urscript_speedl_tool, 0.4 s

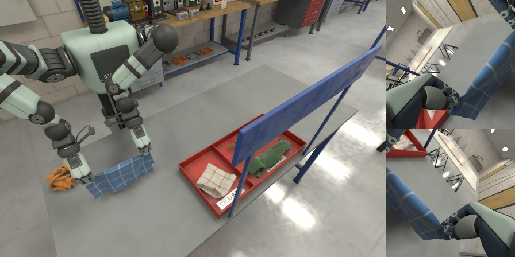R -368 618 355, -3 100 3, 55 4 -83, 0, tips 12 34 105, 19 41 105, 4 42 106, -10 38 103. L -206 618 468, -3 100 3, -56 -4 83, 0, tips 13 -33 106, 18 -43 106, 5 -43 106, -10 -38 102. Base. Camera 770, -1 72 69, 100 1 0

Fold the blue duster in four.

speedl(in_tool([-0.001, 0.020, 0.043, 0.09, 0.01, 0.00]), a=5) # right
rq_move(255) # right
set_thumb([0.000, 0.000, 0.000]) # right
set_index([0.000, 0.000, 0.000]) # right
set_middle([0.000, 0.000, 0.000]) # right
set_ring([0.000, 0.000, 0.000]) # right
speedl(in_tool([0.002, -0.020, 0.047, -0.09, -0.01, 0.00]), a=5) # left
rq_move(255) # left
set_thumb([0.000, 0.000, 0.000]) # left
set_index([0.000, 0.000, 0.000]) # left
set_middle([0.000, 0.000, 0.000]) # left
set_ring([0.000, 0.000, 0.000]) # left
set_base([0.000, 0.000, 0.000])
